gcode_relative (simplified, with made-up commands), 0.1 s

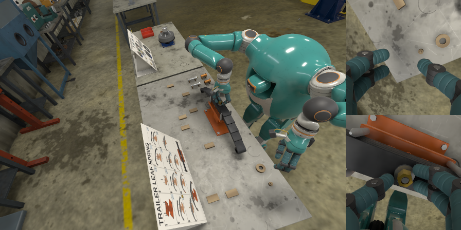R 356 -41 181, 1 0 -100, 27 -96 0, 23, tips 0 -20 145, 12 19 146, -12 20 147. L 387 372 254, 28 13 -95, -64 -71 -28, 35, tips 0 27 146, 12 -25 147, -12 -25 147. Base. Camera 748 468 864, -13 -63 -77, -91 38 -17

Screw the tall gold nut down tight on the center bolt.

T1 G91 G1 X0.0 Y-0.7 Z-0.1 A0.0 B0.0 C12.0 S23.7
T2 G91 G1 X0.0 Y0.0 Z0.0 A0.0 B0.0 C0.0 S35.1
